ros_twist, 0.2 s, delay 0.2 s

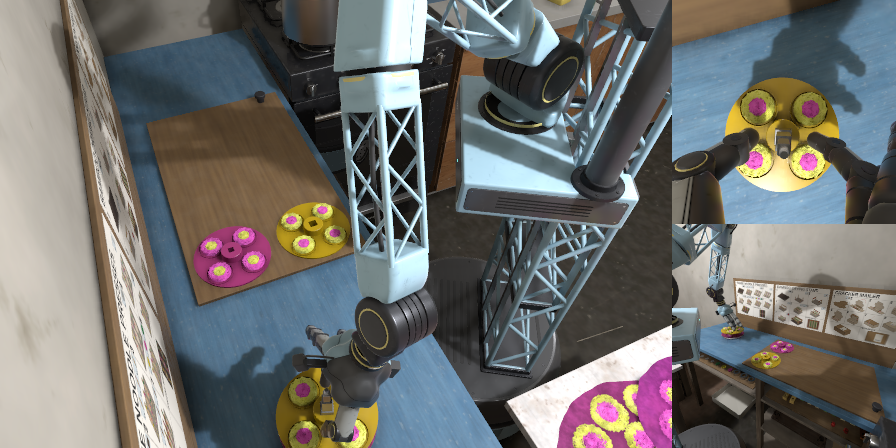R 365 576 105, 33 7 -94, 21 -98 0, 60, tips 0 -44 176, 30 125 157, 0 40 178, -30 124 157. Base. Camera 294 915 947, 11 -66 -75, -99 -15 -1

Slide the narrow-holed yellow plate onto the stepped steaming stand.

twist: {linear: {x: 0.023, y: -0.097, z: 0.165}, angular: {x: 0.00, y: 0.00, z: 0.00}}
gripper: {position: 0.061}
thumb: {thumb_x: 0.000, thumb_y: 0.000, thumb_z: 0.000}
index: {index_x: 0.000, index_y: 0.000, index_z: 0.000}
middle: {middle_x: 0.000, middle_y: 0.000, middle_z: 0.000}
ring: {ring_x: 0.000, ring_y: 0.000, ring_z: 0.000}
cmd_vel: {linear: {x: 0.000, y: 0.000}, angular: {z: 0.00}}
